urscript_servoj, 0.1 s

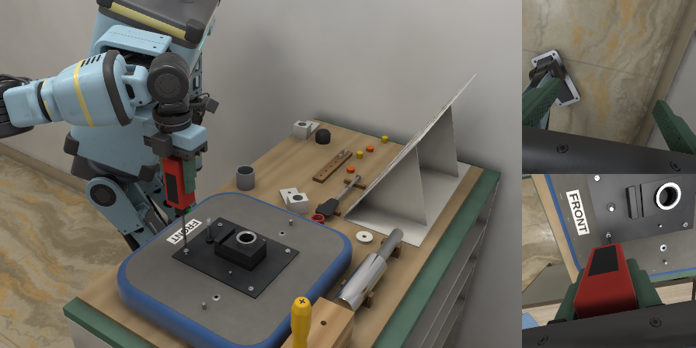R joints 100 126 -60 132 -72 100 -53, 183 -519 1088, 0 -1 -100, 88 -47 0, 42. L joints 21 10 -118 22 -4 -17 92, -24 279 341, -4 9 -100, 50 87 6, 110. Torso joints 448. Base. Camera 399 -1354 1648, -6 84 -54, 100 7 0
servoj([1.7401, 2.2039, -1.0553, 2.2992, -1.2522, 1.7423, -0.9227]) # right
rq_move(158) # right
servoj([0.3615, 0.1744, -2.0600, 0.3790, -0.0626, -0.2933, 1.5978]) # left
rq_move(0) # left
set_torso([0.448])
set_base([0.000, 0.000, 0.0000])

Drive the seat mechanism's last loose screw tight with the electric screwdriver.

servoj([1.7389, 2.2076, -1.0737, 2.3134, -1.2625, 1.7236, -0.9166]) # right
rq_move(180) # right
servoj([0.3601, 0.1729, -2.0598, 0.3746, -0.0636, -0.2907, 1.5987]) # left
set_base([0.000, 0.000, 0.0001])
